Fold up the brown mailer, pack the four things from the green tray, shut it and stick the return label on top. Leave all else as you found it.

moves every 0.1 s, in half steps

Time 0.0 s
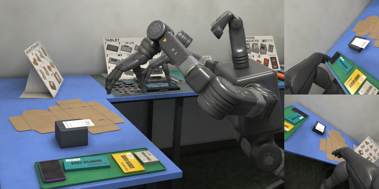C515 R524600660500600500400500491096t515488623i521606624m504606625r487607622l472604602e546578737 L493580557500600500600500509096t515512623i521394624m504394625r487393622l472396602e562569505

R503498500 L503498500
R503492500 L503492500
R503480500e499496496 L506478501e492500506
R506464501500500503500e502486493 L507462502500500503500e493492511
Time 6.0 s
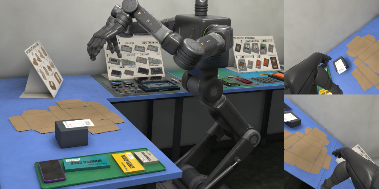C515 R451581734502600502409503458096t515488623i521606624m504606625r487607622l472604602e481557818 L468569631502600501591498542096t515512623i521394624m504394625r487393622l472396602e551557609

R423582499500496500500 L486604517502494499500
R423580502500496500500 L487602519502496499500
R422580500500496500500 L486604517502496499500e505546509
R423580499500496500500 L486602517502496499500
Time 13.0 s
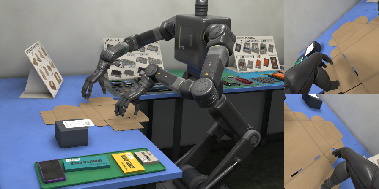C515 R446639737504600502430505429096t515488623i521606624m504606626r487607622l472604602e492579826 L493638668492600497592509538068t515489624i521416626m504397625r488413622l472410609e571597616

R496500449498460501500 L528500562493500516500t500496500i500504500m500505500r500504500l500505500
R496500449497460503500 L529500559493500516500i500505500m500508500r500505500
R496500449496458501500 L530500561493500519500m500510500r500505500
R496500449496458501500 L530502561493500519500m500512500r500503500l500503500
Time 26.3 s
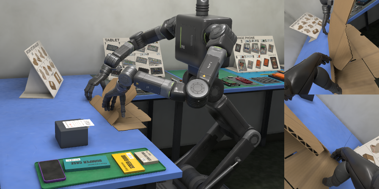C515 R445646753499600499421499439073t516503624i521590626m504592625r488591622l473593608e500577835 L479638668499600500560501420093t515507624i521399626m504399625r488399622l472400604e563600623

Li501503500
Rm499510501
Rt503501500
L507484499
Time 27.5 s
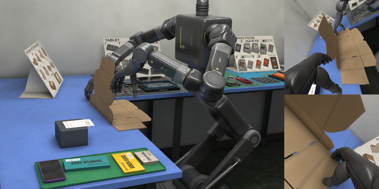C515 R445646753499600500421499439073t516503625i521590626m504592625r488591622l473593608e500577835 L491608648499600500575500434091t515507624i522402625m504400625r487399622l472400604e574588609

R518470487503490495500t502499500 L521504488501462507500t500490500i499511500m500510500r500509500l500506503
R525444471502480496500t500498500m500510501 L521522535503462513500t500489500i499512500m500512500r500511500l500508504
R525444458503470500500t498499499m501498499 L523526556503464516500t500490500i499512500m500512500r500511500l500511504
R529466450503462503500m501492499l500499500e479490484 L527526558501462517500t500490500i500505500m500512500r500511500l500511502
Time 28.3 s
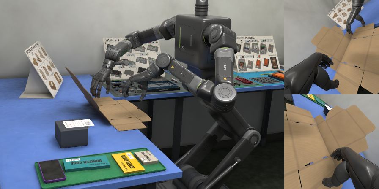C515 R456636736496600502454500411076t515502624i521592626m504593626r488593622l472593608e494575830 L499618665480598498596520481052t515487625i521420625m504420626r488419622l472417609e590601615

R527498441501460504500l500501500 L523526556504462517500t501494499i500504499m500503499
R525502443501460504500 L523526556503462519500t500500499i500501500m500501500
R522504448501460504500 L525528555501462517500t500496500i500503500m500502500
R520508449499460506500 L525528555500462516500t500501500i500498500m500499500
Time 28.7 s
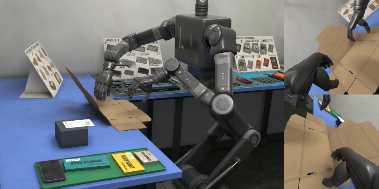C515 R460637726493600502478500402076t515502624i521592626m504593626r488593622l473593608e489578822 L503623675470595494595530504049t515485624i521422625m504421625r488419622l472418609e595616630

R519512451499460506500 L523528556500462516500i500499500
R519516451498458504500 L520530556501464517500t500501500m500499500
R519516451498458504500 L519536554503466516500
R517516449498460504500 L515550555502474512500
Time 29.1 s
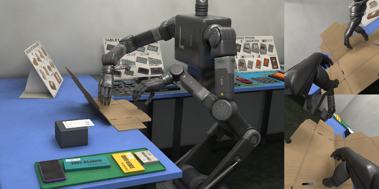C515 R464640715489599498510499401076t515502624i521592626m504593626r488593622l473593608e486580814 L507630688462591487586541530050t515485624i521421625m504420625r488420622l472418609e601626651

R517516449499460506500 L507572559499484506500e523514562
R514514460499468506500 L500572550e511506535
R508506475498482504500 L499544527e504502515
L501514507500502500500e503502503
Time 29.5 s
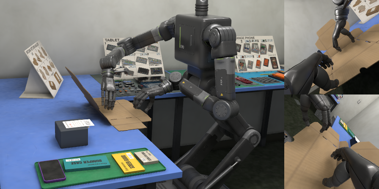C515 R466642708487599495528499404076t515502624i521592626m504593626r488593622l473593608e483582806 L507641696461591484584542534050t515486624i521421625m504420625r488420622l472418609e604628660

hold
R500500500500500500500
hold
L500500500
hold
R502498499
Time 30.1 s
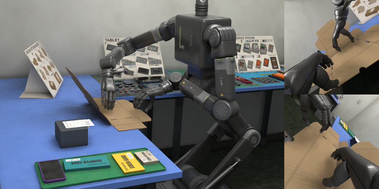C515 R466642708487599495528499404076t515502624i521592626m504593626r488593622l473593608e483583806 L507641696461591484585542533050t515486624i521421625m504420625r488420622l472418609e605628660

L502498499
L503496500
hold
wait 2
R503510500500498500500 L508514504500496500500
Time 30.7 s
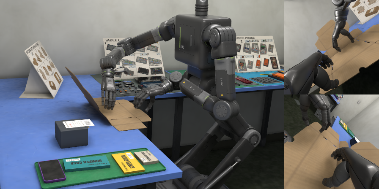C515 R466642708487599495528499404076t515502624i521592626m504593626r488593622l473593608e483583806 L508641696461591485585542533050t515486624i521421625m504420625r488420622l472418609e605628660

R506520501500496500500 L515530511500494500500
R508526501500496500500 L518538516500494500500
R508524501500496500500 L516536513500494500500
R508526501500496500500e502504496 L503526503
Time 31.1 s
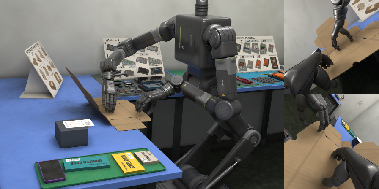C515 R467646708487599494531498405076t515501624i521592626m504593626r488593622l473593608e484584806 L510647699461591483583542536050t515486624i521421625m504420625r488420622l472418609e608628663

R508528501502496499500 L485514494
R507528502502496499500 L464500485
Ri502502500 L456490482e465506493
Rt501503501i503503500 L465474483
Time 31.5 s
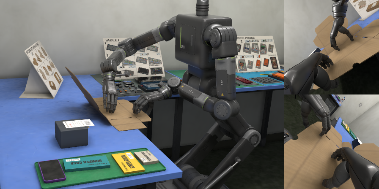C515 R468646708486599493532498405077t514499624i519590625m504593626r488593622l473593608e484584805 L506648697462591483583542537052t515488624i521421625m504420625r488420622l472418609e604628663

Ri503504500 L480458488
R504528505t501504501 L481446490t500493500
Ri504504500 L477446488t500491500
Rt501504501i504505500 L469450484t500489500
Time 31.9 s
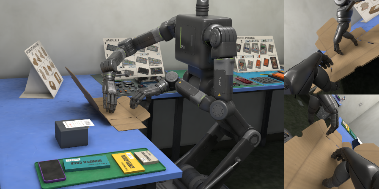C515 R468646708486599494532498405077t515500624i519590625m504593626r488593622l473593608e484584805 L503640695462591483583542537057t515493624i521421625m504420625r488420622l472418609e600629664

Rt501504501i505505500 L462456482t500488500
Rt501505501 L455464480t500488500e455498496
L451474476t501488500e455498493
Rt501503501i503502500 L447484474t501487499e457496492
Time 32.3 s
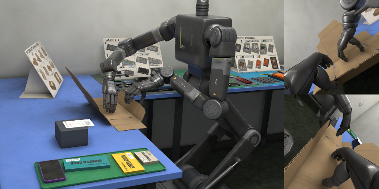C515 R468646708486599494532499405077t515500624i521592626m504593626r488593622l473593608e484584805 L495633692462591483583542537054t515489625i521421625m504420625r488420622l472418609e592629664

Rt500507500i501498500m500499499 L447496474e462496492
Rt501512501i500494501m500497500 L448508475t501488499e470496492
Rt501519500i500491500m500496499 L452514477e475496492
Rt501517501i501492501 L467510483e484496493
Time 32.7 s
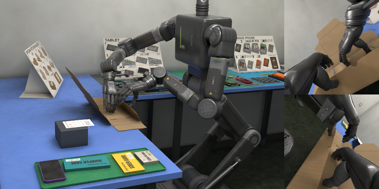C515 R468646708486599494532498405076t514500624i520592625m504590625r488593622l473593608e484584805 L486634688462591483583542537050t515485624i521421625m504420625r488420622l472418609e585628662

Rt501514501i501494501m500499500 L484504490
Rt501510501i501495501m500501501 L493502495
Rt501508500i501497500 Lt500494499
Rt501506500m500502500 Lt500495499
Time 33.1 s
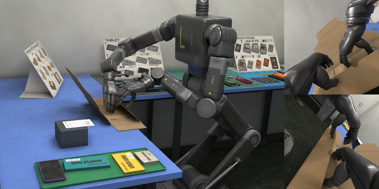C515 R468646708486599494532498405076t514500624i519592625m504590626r488593622l473593608e484584805 L484635687462591483583542537047t515482624i521421625m504420625r488420622l472418609e584628662

Rt501505500i502498500 Lt500496499
Ri502499501
Rt501504501m500501500 Lt500497500
Lt500498500
hold
Rt501503501 Lt500499500
Ri502500500
Rt501505501 Lt500499500
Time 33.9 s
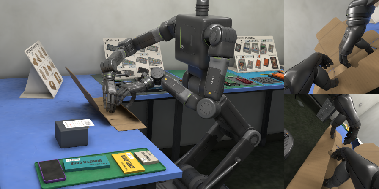C515 R468646708486599493532498405077t514499624i520591625m504592625r488593622l473593608e484584805 L484635687462591483583542537047t515483624i521421625m504420625r488420622l472418609e584628662

Rt501508501i501498500m500499500 Lt501500500
Rt501510501 Lt500501500
Rt501509501 L508496501
Rt501508501 L527484511t500501500
Rt501507501i502499501 L545474517t500507500i500495500m500495500r500496500l501497500
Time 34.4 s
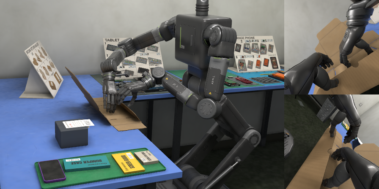C515 R468646708486599494532498405077t514499624i519591625m504591625r488593622l473593608e484584805 L487633688462591483583542537048t515484624i521421625m504420625r488420622l472418609e586628662

Rt501506501m500501500 L552470519t500508500
Rt501505500 L547466500503500500500t500508500m500496500
Rt501506500 L535462471507502499500t499505500l500498500e519496473
Rt501510501i501496500m500499500 L520472434512502498500t500501500e522490442
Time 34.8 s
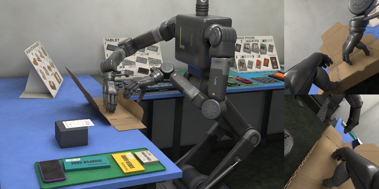C515 R468646708486599493532498405077t514500624i519592626m504591625r488593622l473593608e484584805 L496626689461591485583542537061t515492624i521416625m504416625r488416622l473415609e591628662

Rt501509501i501497500 L510494409513504497500t500499500e534480419
Rt501507501i501498500 L504514398516506497500t500498500e548472408
Rt501506501m500501500 L504520395519506497500e553462401
Rt501505501i502499500 L504522395520506496500
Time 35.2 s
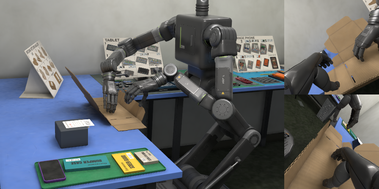C515 R468647708486599494532498405077t514499624i519591625m504591625r488593622l473593608e484584805 L498627670463593496585536538061t515492624i521416625m504416625r488416622l473414609e600623644

L503520394519506497500t500499500
Rt501504501 L502516415514504498500
Ri501500501 L501508455507502499500
hold
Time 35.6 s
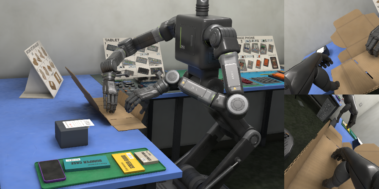C515 R468647707486599494532498405078t514498624i520590625m504592625r488593622l473593608e484584805 L500630655464593506587531539060t515491624i521416625m504416625r488416622l473414609e608614630

L496500501
Rt501507501i502500500
Rt502511501i502497500m500498500
Rt502515501i502495501m500497500
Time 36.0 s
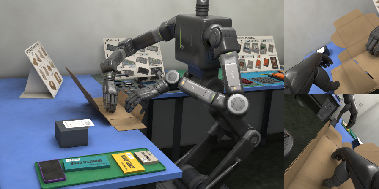C515 R468646708486599494532498405077t514499624i520591625m504591625r488593622l473593608e484584805 L499630655464593506587531539060t515491624i521416625m504416625r488416622l473414609e608615631

Ri501495501 L496502498
Rt501512501i501496501m500499500 L494502499
Rt501509501i501497500m500501500
Rt501507501i501498500m500502500
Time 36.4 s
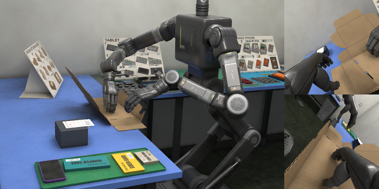C515 R468646708486599494532498405076t514500624i519591625m504589625r488593622l473593608e484584805 L499630655464593506587531539060t515491624i521416625m504416625r488416622l473414609e608615631

Rt501506500
Rt501505500i502499500
Ri502500500m500501500 L489504496
Rt501505501 L456518485
Rt501504501 L420534473
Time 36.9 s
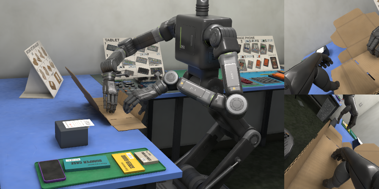C515 R468647708486599494532498405077t514499624i519592625m504591625r488593622l473593608e484584805 L496632654464593506587531539060t515491624i521416625m504416625r488416622l473414609e606615631

Rm500501500 L398544465
L396546469e423504507
L412542495e430508516
R502528506 L434534524e444516533
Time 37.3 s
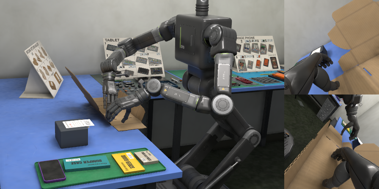C515 R468647707486599494532498405078t514498624i520591625m504592625r488593622l473593608e484584805 L477640648464593506587531539060t515491624i521416625m504416625r488416622l473414609e591617633

Rt501504501i501501501 L470522551
L502506561
L530490561
Rt501505500i501500500 L539476559
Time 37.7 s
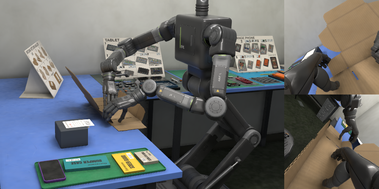C515 R468646708486599493532498405078t514499624i520591626m504592625r488593622l473593608e484584805 L476642659464593506586531539061t515491624i521415625m504416625r488416622l473414609e588621640

Rt501509501i501498500m500499500 L531472565502502499500
Rt501513501i501496501m500498500 L513476572
Rt501511501i501497501 L489488574
Rt501509501i501498501m500499500 L469500572e459514550
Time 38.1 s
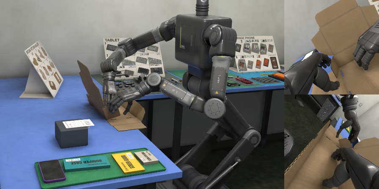C515 R468646708486599493532498405077t514499624i519591626m504590625r488593622l473593608e484584806 L480638673464593507587531539060t515491624i520415625m504416625r488416622l473414609e587624648

Rt501507501i502499500m500501500 L448514556i501501500e448506544
Rt502505501 L441522539e445498525
Ri502499500 L457520520e462494508
Rt501504500 Li501500501
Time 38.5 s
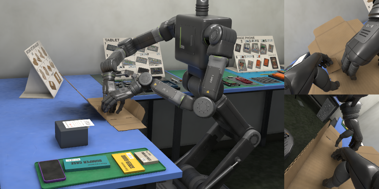C515 R468646708486599494532498405077t514499624i520591625m504591625r488593622l473593608e484584805 L470641681464593507587531539060t515491624i521417625m504416625r488416622l473414609e577625654

Ri501500500
hold
Rt501504501m500501500
Li500499500
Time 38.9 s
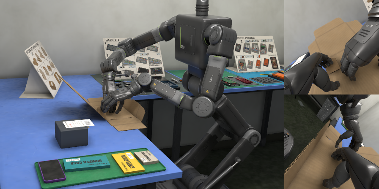C515 R468647708486599494532498405078t514499624i519592625m504592625r488593622l473593608e484584805 L470641682464593507587531539060t515491624i522417626m504416625r488416622l473414609e577624654

hold
L497502497i499499499
hold
Li499499499
L497500497
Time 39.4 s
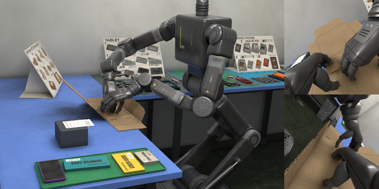C515 R468647708486599494532499405078t514499624i519591625m504592625r488593622l473593608e484584805 L470641681464593507587531539060t515491624i521416625m504416625r488416622l473414609e577624654

Rt501503501
Li500499500
hold
Rt501503500 L505498493
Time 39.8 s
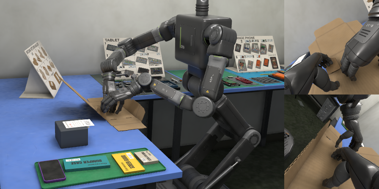C515 R468647708486599494532499405078t514499624i519591625m504592625r488593622l473593608e484584805 L470641681464593507587531539060t515491624i521416625m504416625r488416622l473414609e577624654

Rt501506501i501499501m500499500 L531488474
Rt501508501 L553480451
Rt501507501 L555482428i500499501
Rt501506500 L550492419i500500501e559480433
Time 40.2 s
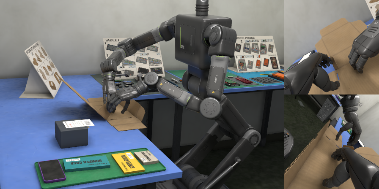C515 R468646708486599494532498405077t514499624i519591625m504591625r488593622l473593608e484584805 L479638673464593507587531539061t515491624i521415625m504416625r488416622l473414609e586623647

Rt501508501 L564504433i500501500e577478439
Ri502498500 L588514453e598478452
Rt501507501 L605518473e612476466
Rt501506501i502499500 L608518486e614472478
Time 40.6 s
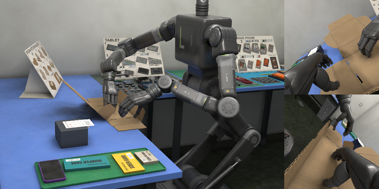C515 R468647708486599494532498405077t514499624i519591625m504591625r488593622l473593608e484584805 L495639663464593507587531539060t515491624i521416625m504416625r488416622l473414609e604619637

Rt501505501 L605516504e610470492
Ri501500501 L602516519e606470505
Rt501504501m500501500 L601516530e601470515
Rt501504500 L589514538e590474524
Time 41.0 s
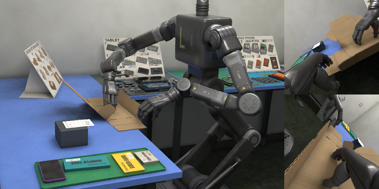C515 R468646708486599493532498405077t514499624i519591625m504591625r488593622l473593608e484584805 L517642666464593507587531539060t515491624i521416625m504416625r488416622l473414609e626613637

Rt501508500i502499500m500499500 L557510549e555494538
Rt502513501i502496500m500498500 L518504556e515518550
Rt502515501i502495500m500497500 L476496546e473538546
Rt502511501i502496501m500499500 L446490529e443544532
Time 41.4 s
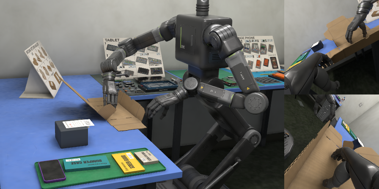C515 R468647708486599494532498405076t514499624i519591625m504590625r488593622l473593608e484584805 L523643676464593507587531539060t515491624i521416625m504416625r488416622l473414609e631615645

Rt502509501i501497501 L428482513e423542520
Rt501507501i501498501m500501500 L424480512e419536518
Rt501506501i501499500m500502500 L428480523e419534528
Rt501505501 L440484540i501498500e428532542
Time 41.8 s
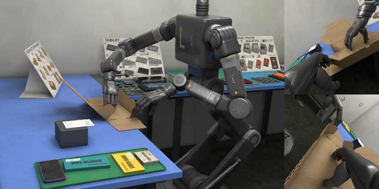C515 R468646708486599493532498405077t514499624i519591625m504590625r488593622l473593608e484584805 L509640679464593507587531539059t515491624i520417625m504416625r488416622l473414609e615623650

Rt501505501 L455492556e444530555
Rt501505501 L473502567e466522559
Rt501504501i502501501 L495512572e492516559
L511514564e508508550
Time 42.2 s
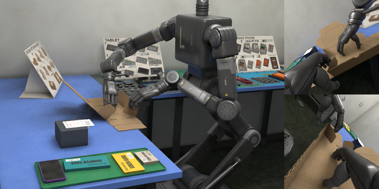C515 R468647708486599494532498405077t514499624i519591625m504591625r488593622l473593608e484584805 L503639692464593507587531539060t515491624i521415625m504416625r488416622l473414609e607627661

L512512539
Rt501506500i501500500 L504506515
Rt501510501i501497500m500499500
Rt502515501i501495500m500498500 Li500501501
